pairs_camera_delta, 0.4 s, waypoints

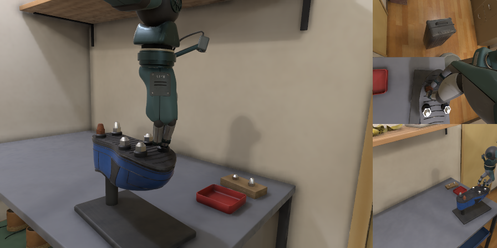R -44 26 508, -9 68 73, 6 73 -68, 4, tips 15 33 124, 15 61 125, 6 44 74. Base. Camera 328, 4 -98 -17

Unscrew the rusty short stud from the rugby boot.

position x=+5 y=+0 z=+2 rotation rx=+1.3 ry=-34.8 rz=-6.1 grip=-4 thumb thumb_x=+1 thumb_y=+6 thumb_z=-2 index index_x=+1 index_y=-7 index_z=-2 middle middle_x=+0 middle_y=+0 middle_z=-2 | base forward=+0 left=+0 turn_left=+0.0
